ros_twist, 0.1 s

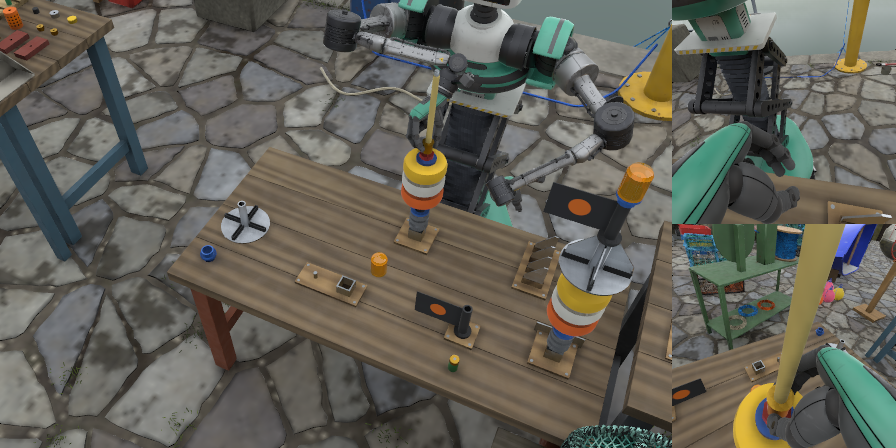R 459 -4 383, 35 30 -89, 64 -77 0, 23, tips 15 27 124, 24 65 125, 6 64 125, -10 42 56, -22 42 50. L 370 257 185, -22 41 -89, 87 48 1, 18, tips 15 -30 124, 23 -63 125, 6 -64 125, -10 -40 66, -21 -39 60. Base. Camera 1692 353 1523, -58 -30 -76, -44 90 -2

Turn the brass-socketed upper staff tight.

right_twist: {linear: {x: 0.005, y: 0.000, z: -0.004}, angular: {x: 0.01, y: 0.06, z: 1.83}}
right_gripper: {position: 0.026}
right_thumb: {thumb_x: 0.002, thumb_y: -0.018, thumb_z: 0.000}
right_index: {index_x: 0.000, index_y: 0.000, index_z: 0.000}
right_middle: {middle_x: -0.001, middle_y: 0.015, middle_z: -0.001}
right_ring: {ring_x: 0.000, ring_y: 0.000, ring_z: 0.000}
right_little: {little_x: 0.000, little_y: 0.000, little_z: 0.000}
left_twist: {linear: {x: 0.000, y: 0.000, z: 0.000}, angular: {x: 0.00, y: 0.00, z: 0.00}}
left_gripper: {position: 0.018}
left_thumb: {thumb_x: 0.000, thumb_y: 0.000, thumb_z: 0.000}
left_index: {index_x: 0.000, index_y: 0.000, index_z: 0.000}
left_middle: {middle_x: 0.000, middle_y: 0.000, middle_z: 0.000}
left_ring: {ring_x: 0.000, ring_y: 0.000, ring_z: 0.000}
left_little: {little_x: 0.000, little_y: 0.000, little_z: 0.000}
cmd_vel: {linear: {x: 0.000, y: 0.000}, angular: {z: 0.00}}
